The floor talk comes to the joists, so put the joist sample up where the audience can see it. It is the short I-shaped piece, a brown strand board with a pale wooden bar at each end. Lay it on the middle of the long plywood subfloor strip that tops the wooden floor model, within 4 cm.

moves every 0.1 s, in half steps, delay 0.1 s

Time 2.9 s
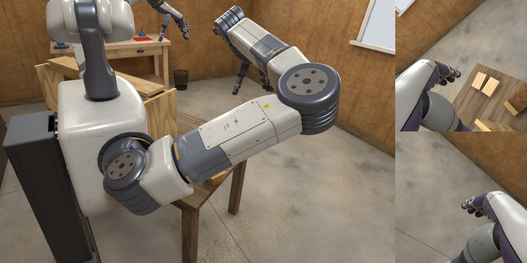C531 R541575438500600500590500543096t515488623i521606624m504606625r487607622l472604602e545545350 L473556526500600500410500457096t515512623i521394624m504394625r487393622l472396602e383554510

hold
B500496497
B500486488
B500472477
B501458466
B502447458
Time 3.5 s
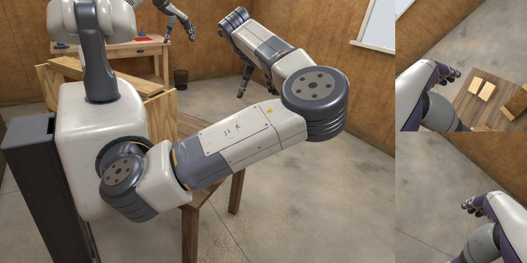C531 R548575423500600499593500537096t515488623i521606624m504606625r487607622l472604602e548545333 L485557516500600499407500463096t515512623i521394624m504394625r487393622l472396602e396554503

B503441453
B506439451
B508440451
B509447456
B509455462
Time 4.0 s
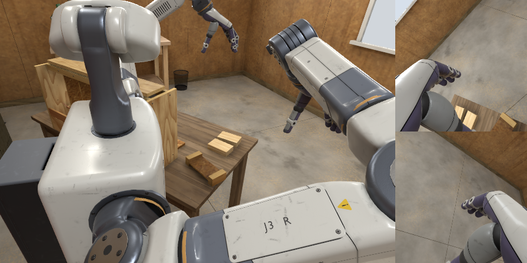C531 R568575376500600500598500522096t515488623i521606624m504606625r487607622l472604602e552545294 L521556477500600500402500478096t515512623i521394624m504394625r487393622l472396602e426554484

B508467471
B506481483
hold
hold
hold
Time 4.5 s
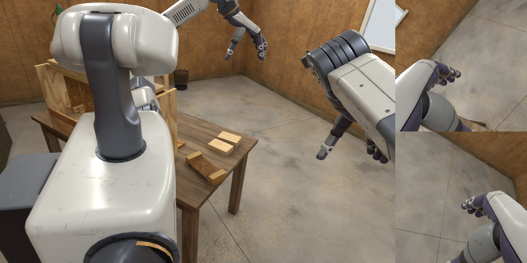C531 R575575355500600501599500515096t515488623i521606624m504606625r487607622l472604602e553545271 L536556460500600500401500485096t515512623i521394624m504394625r487393622l472396602e445554471

hold
hold
hold
hold
hold
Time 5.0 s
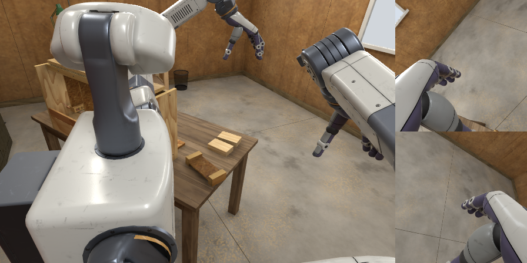C531 R575575356500600500599500515096t515488623i521606624m504606625r487607622l472604602e553545271 L536556460500600500401500485096t515512623i521394624m504394625r487393622l472396602e445554471

hold
hold
L512520506501504502500t500498501i500502501m500502500r500502500l500502501
L527544510502508503500t500489501i500512501m500512500r500512500l500509505
L537568520504514505500m500512500r500512500l500508504
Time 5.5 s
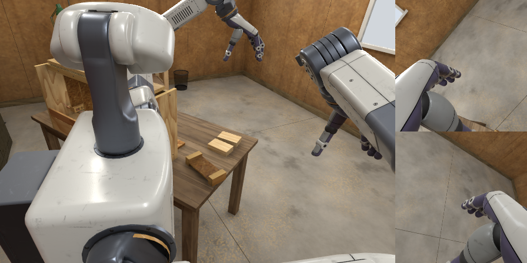C531 R575575356500600500599500515096t515488623i521606624m504606625r487607622l472604602e553545271 L538560462499600501401499488095t515508624i521399625m504398625r488397622l472399604e446556472

L538584529506520505500t500487500i500512500m500512500r500512500l501507503
L536596533508526507500t500489500i500510500m500511500r500511500l501509503
L534602532510528507500t500488501i500506501m500504500r500507500l500505502
L528604532511530509500t500495500i500503500m500504500l499503501
L523604528513532508500t500488500i500504500m500503500r500502500
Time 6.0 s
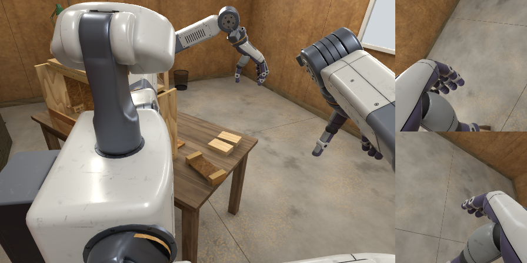C531 R575575356500600500599500515096t515488623i521606624m504606625r487607622l472604602e553545271 L546585471493599509401492511063t515490625i521413626m504412625r488413622l473412610e452567476

L517606527512534506500t501475496i500512499m500507499
L511606529512534506500t500498500i500501500m500502500
L507608530514534505500t500511500i500496500m500499500
L502610530515534504500
L498606528514532502500m500499500e509604496
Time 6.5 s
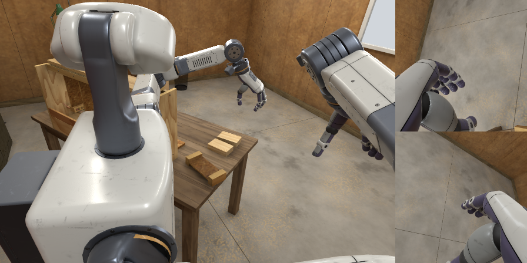C531 R575575356500600500599500515096t515488623i521606624m504606625r487607622l472604602e553545271 L549611478492597522408485537056t515486624i521416626m504415625r488414622l472413610e454582478

L496606528512532503500e500586490
L490608527514530505500e495578486
L486606525514528502500e488570484
L483606527513528501500e480560483
L478608528510528500500
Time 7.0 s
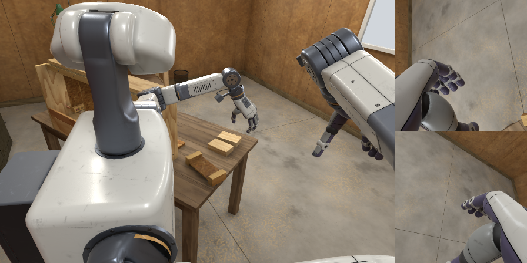C531 R575575356500600500599500515096t515488623i521606624m504606625r487607622l472604602e553545271 L547639486498594534422477558062t515491624i521415626m504415625r488414622l472413610e454606475

L477606527510524500500
L477606527510522500500
L474604526510520500500
L472604526507518500500
L469604525506516498500
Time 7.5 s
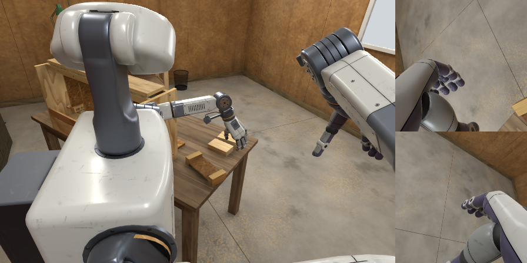C531 R575575356500600500599500515096t515488623i521606624m504606625r487607622l472604602e553545271 L540670494507590542437471572062t515491624i521415626m504415625r488414622l472413610e448621469

L469604525506514498500
L467604526504508499500
L464604526
L468594524
L471582518
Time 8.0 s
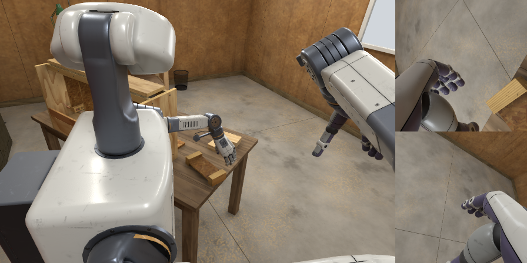C531 R575575356500600500599500515096t515488623i521606624m504606625r487607622l472604602e553545271 L533695500510589544442469575062t515491624i521415626m504415625r488414622l472413610e446629464

L476566515
L482546513
L489526505
hold
hold
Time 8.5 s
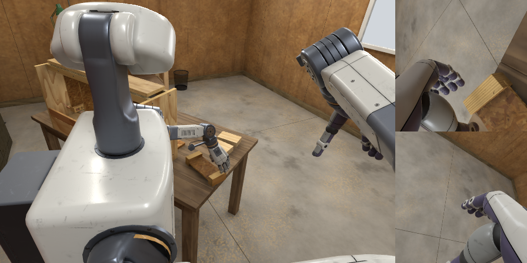C531 R575575356500600500599500515096t515488623i521606624m504606625r487607622l472604602e553545271 L528708503510589544441469575062t515491624i521414626m504415625r488414622l472413610e446635460

L500500500
L500502500
L501514502500502500500
L503528500
L503542500
L502550499
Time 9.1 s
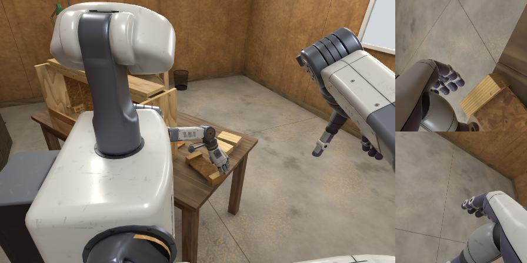C531 R575575356500600500599500515096t515488623i521606624m504606625r487607622l472604602e553545271 L528713503510589544442469576062t515491624i521414626m504415625r488414622l472413610e449637459

L502548499
L502542499
L500532500
L500526500
L500516500
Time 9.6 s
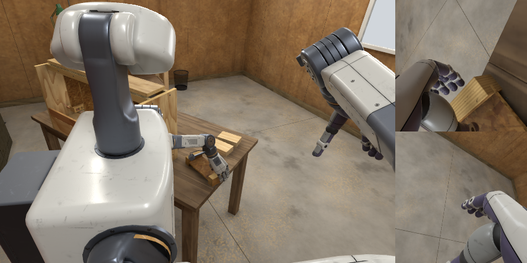C531 R575575356500600500599500515096t515488623i521606624m504606625r487607622l472604602e553545271 L528724503510589544442469576062t515491624i521414626m504415625r488414622l472413610e454641456

L500510500
L500506500
hold
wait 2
Lt500494500i500504500m500505500r500505500l500503500
hold
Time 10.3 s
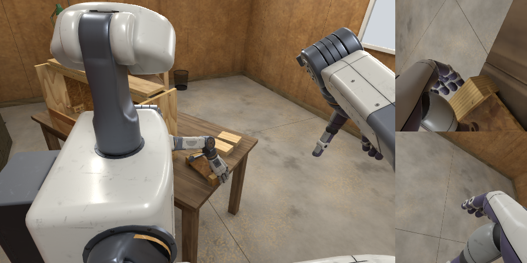C531 R575575356500600500599500515096t515488623i521606624m504606625r487607622l472604602e553545271 L528725503510589544442469576060t515490624i521415626m504416625r488415622l472414610e455642455

Li500504500m500505500r500505500l500503499
Lt500496500i500504500m500505500r500505500l500503499
Lt500496500i500505500m500505500r500505500l500503500
Li500505500m500505500r500505500l500505500
Lt500496500i500505500m500505500r500505500l500506500
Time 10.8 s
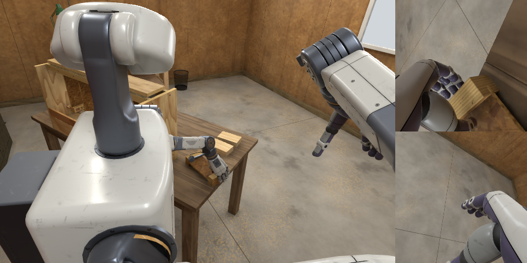C531 R575575356500600500599500515096t515488623i521606624m504606625r487607622l472604602e553545271 L528725503510589544442469576045t515483624i521423626m504424625r488424622l472420609e455642455

Li500506500m500505500r500505500
Lt500496500i500506500m500505500r500505500l500505500
Lt500496500i500501500m500505500r500505500l500505500
Lm500499500r500505500l500505500
Lt499496500m500498500r500505500l500505500
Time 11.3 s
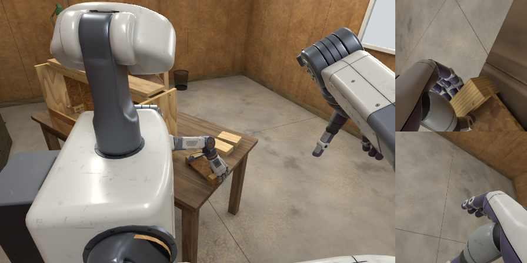C531 R575575356500600500599500515096t515488623i521606624m504606625r487607622l472604602e553545271 L528725503510589544442469576035t516478624i521427626m504430625r488432622l472428609e455642455

Lt500493499i500507499m500503499l500505500
Lt502476493i500516496m500509498r500504499
Lt504462484i499523493m500513496r500506498
Lt504459481i499524492m500512496r500507498
L500494500t504458481i499525492m500513496l500502500
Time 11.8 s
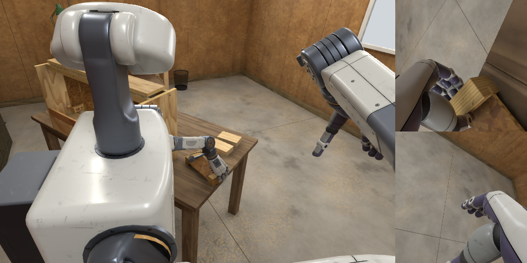C531 R575575356500600500599500515096t515488623i521606624m504606625r487607622l472604602e553545271 L528725503511589544442470576030t516475624i520429625m504431625r487434622l472433609e455642455

L500482500m501513496
L500464500
L500446500
L500422500
L500400500502502503500t498460481i500527491r501504499
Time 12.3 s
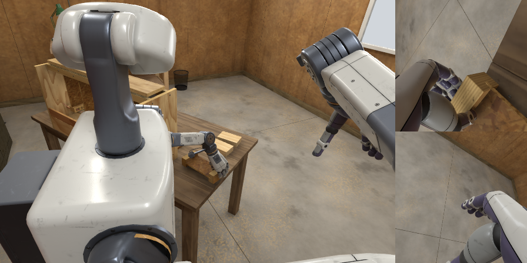C531 R575575356500600500599500515096t515488623i521606624m504606625r487607622l472604602e553545271 L528715503511589543442470576029t520474624i520428626m504432625r487437621l472435609e449638458

L503384500502506503500
L503382500501510502500
L504384502501512502500
L507382502501512502500t497460481m501513495
L510382503501512502500
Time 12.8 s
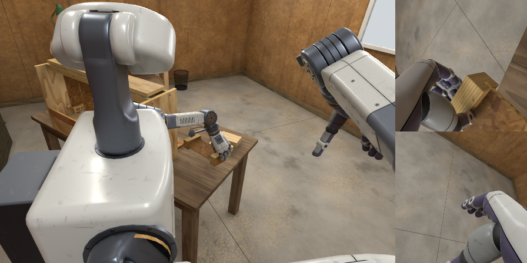C531 R575575356500600500599500515096t515488623i521606624m504606625r487607622l472604602e553545271 L529684504514589543449470580029t519474624i520428625m504432625r488437621l472435609e443624466

L511384505501512502500
L512384506502512503500t496460481
L514384505502512503500
L516384505501512502500e518444524
L518384507503510500500e521438525
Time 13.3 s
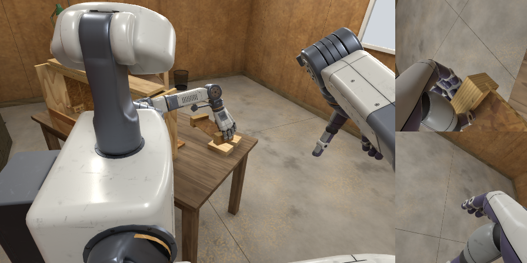C531 R575575356500600500599500515096t515488623i521606624m504606625r487607622l472604602e553545271 L533654505519589541458470586029t518474624i520429625m504431625r488436621l472435609e445612472

L519384506503508500500
L519384506501508502500t496460481
L520386507501508502500
L523386508
L525386507504504502500
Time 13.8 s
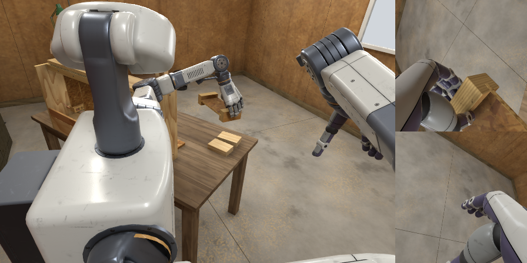C531 R575575357500600500599500515096t515488623i521606624m504606625r487607622l472604602e553545271 L539624507522589539464470588030t516474624i520429625m504431625r488436622l472435609e452592477

L525388507
L525390507
L522402506
L522416506e536428488
L518434504e532448489
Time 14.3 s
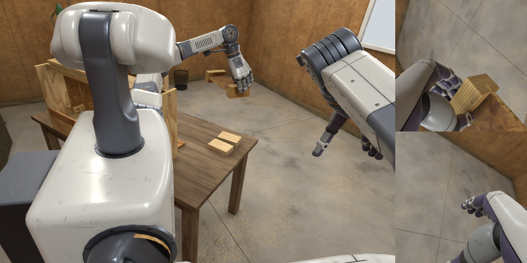C531 R575575356500600500599500515096t515488623i521606624m504606625r487607622l472604602e553545271 L544599509522589539465469589030t516475624i520429625m504431625r487435622l472435609e459569477

L512458503
L504478502
hold
hold
Lt497460482
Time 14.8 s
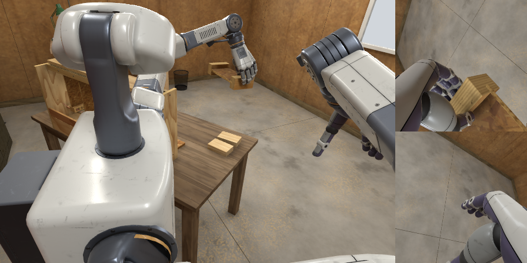C531 R575575356500600500599500515096t515488623i521606624m504606625r487607622l472604602e553545271 L546592509522589539465469589030t516475624i520429625m504431625r487435622l472435609e463561475

B499501503
B498505511
B497510523
B496515535
Li500525492 B495521546
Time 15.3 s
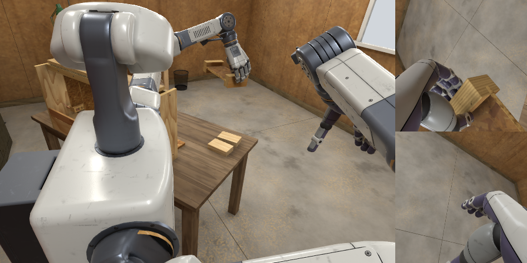C531 R573575363500600500598500519096t515488623i521606624m504606625r487607622l472604602e554545276 L538592515520589541461469587030t514475624i520429625m504431625r487435622l472435609e458561477

B494526556
B494530563
B495533570
B496536576
B498537578
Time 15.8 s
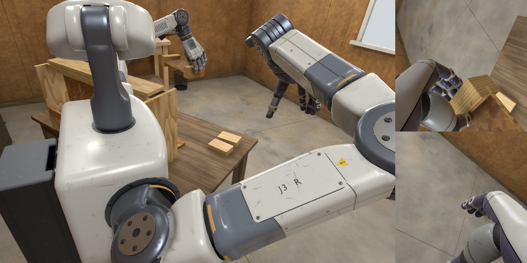C531 R557575405500600500591500541096t515488623i521606624m504606625r487607622l472604602e559545312 L488592545511589544443469576030t514475624i520430625m504431625r487435622l472435609e422562488

B500538579
B502537578
B505536575
B507532569
B507528562
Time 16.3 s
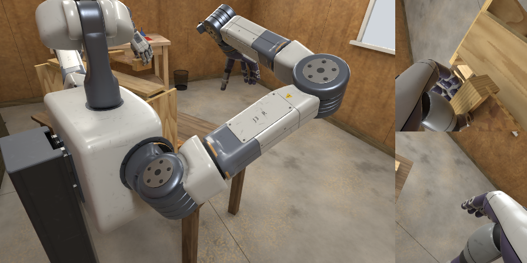C531 R525575457500600500574500567096t515488623i521606624m504606625r487607622l472604602e555545373 L417593569497589545422470555030t514475624i520430625m504431625r487434622l472435609e367562493

B506524554
B506519543
Lt500460482m500514494 B506514534
L505494496502500503500 B504509522
hold
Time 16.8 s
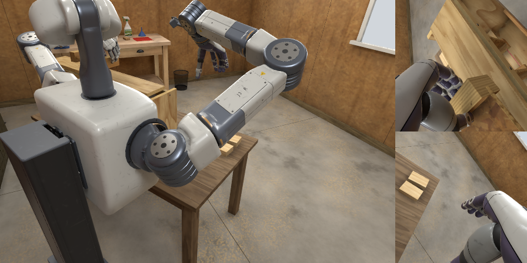C531 R507575478500600500563500577096t515488623i521606624m504606625r487607622l472604602e549545400 L382593572490589544414470542030t514475624i520430625m504431625r487435622l472435609e345562490

hold
hold
hold
L499498498
hold
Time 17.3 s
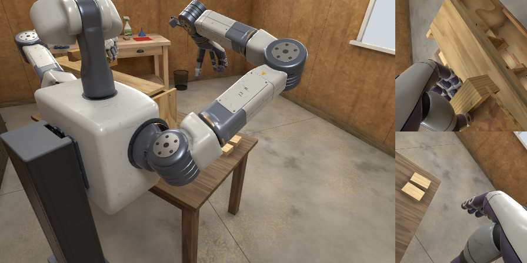C531 R507575478500600500563500578096t515488623i521606624m504606625r487607622l472604602e549545400 L383592571490589545415469542030t514475624i520430625m504431625r487435622l472435609e344561490

hold
hold
hold
L507498500502506503500
L509504509502512503500
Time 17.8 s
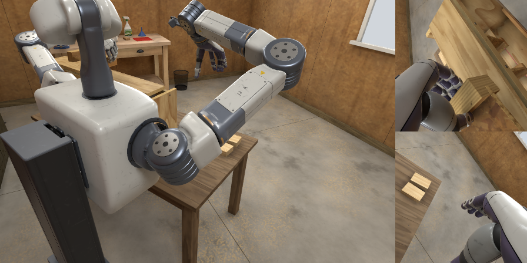C531 R507575478500600500563500578096t515488623i521606624m504606625r487607622l472604602e549545400 L383592572490589545415469543030t514475624i520430625m504431625r487435622l472435609e345561491

L506526518501510502500
L501546524500508503500
L498550521
L499540516
L498530507t501459482
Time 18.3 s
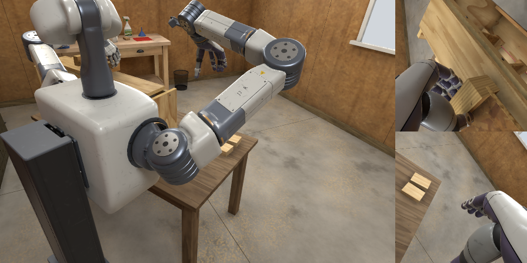C531 R507575479500600500563500578096t515488623i521606624m504606625r487607622l472604602e549545400 L384603577493589545418469549030t514475624i520430625m504431625r487435622l472435609e348562494

L498520501503502500500
L500512500
L500508500
hold
hold
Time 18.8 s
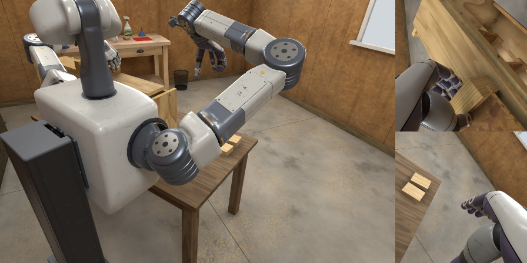C531 R507575478500600500563500578096t515488623i521606624m504606625r487607622l472604602e549545400 L383607577494589545418469549030t515475624i520430625m504432625r487435621l472435609e348564494

hold
L500502500
L500504500
L500506500
L500508500
L500498500
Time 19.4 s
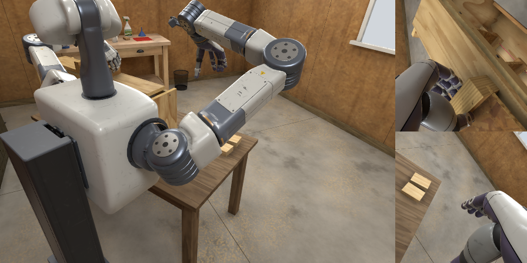C531 R507575478500600500563500578096t515488623i521606624m504606625r487607622l472604602e549545400 L383607577494589546418469549030t515475624i520430625m504432625r487435621l472435609e347564494

hold
hold
hold
hold
hold
L501500502498500501500t499472490i500516496m501509497r500503499
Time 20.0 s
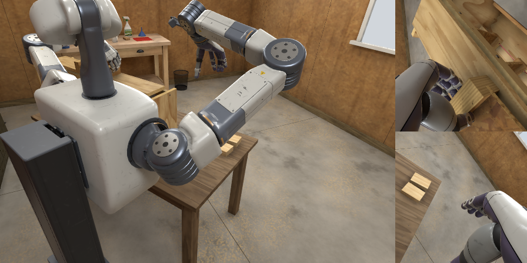C531 R507575478500600500563500578096t515488623i521606624m504606625r487607622l472604602e549545400 L383607577494589545418469549030t515475624i520430625m504432625r488435621l472435609e347564494

Lt499493498i500504499m500502499r500501500
Lt500502500i500498500m500498500r500499500l500498500
Lt500503500i500496500m500496500r500496500l500496500
Lt499507500i500494500m500493500r500491500l500491500
Lt499518499i500483499m500483500r500483500l500479500
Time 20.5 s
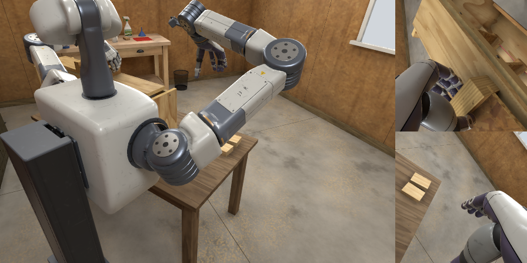C531 R507575478500600500563500578096t515488623i521606624m504606625r487607622l472604602e549545400 L384607578494589545419469549038t515480624i520425626m504427625r487431622l472430609e348563494

Lt500515500i501488500m500487501l500482500
Lt500508500i501494500m500492500r500489500
hold
Lt500498500
L500496500
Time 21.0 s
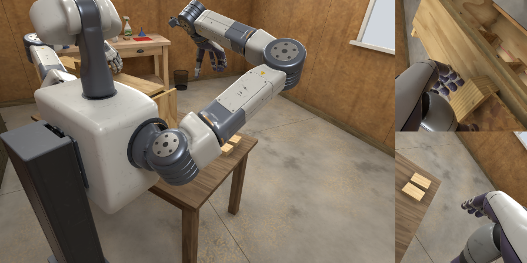C531 R507575478500600500563500578096t515488623i521606624m504606625r487607622l472604602e549545400 L384607578493589545419469549064t515493624i521415626m504415625r487415622l472413609e348563494

L500480500
L500458497
L502438493
L504424485
L506418474
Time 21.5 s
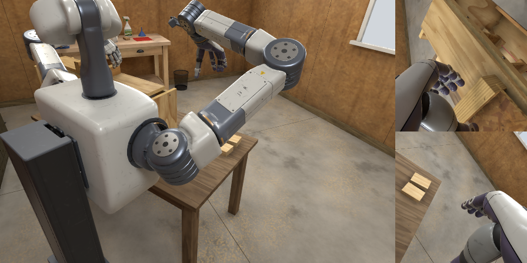C531 R507575478500600500563500578096t515488623i521606624m504606625r487607622l472604602e549545400 L384595576493589545419469549062t515492624i521415626m504415625r487414622l472413609e349559494

L507418462
L512426449
L515436439
L513458446
L508476460
